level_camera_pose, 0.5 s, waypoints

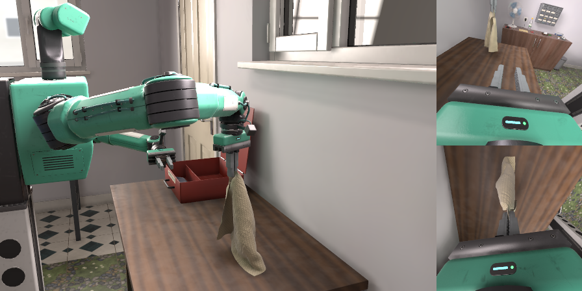R 37 349 1117, 0 100 0, -73 0 -68, 3. L -208 426 1454, 34 18 -93, -94 0 -34, 26. Base. Camera 618, 0 23 97, 100 2 0
R509587529500600500427500432003 L448607614534518407406500466026 B500500500

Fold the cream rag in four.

R497570539500600499456499410000 L448606613
